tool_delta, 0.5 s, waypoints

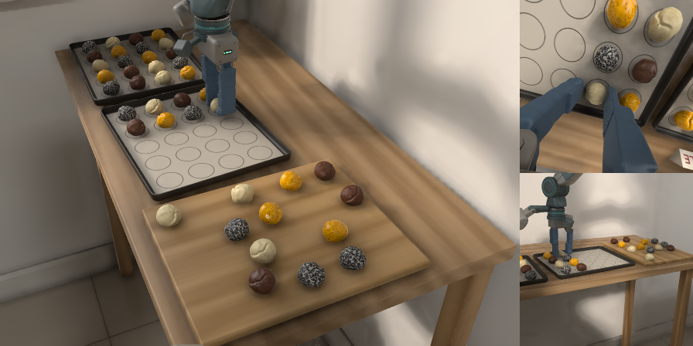R -87 535 968, -1 100 -1, -48 0 88, 38. Camera 555, 0 59 80, 100 0 0

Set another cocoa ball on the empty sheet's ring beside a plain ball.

R491441436500500500506
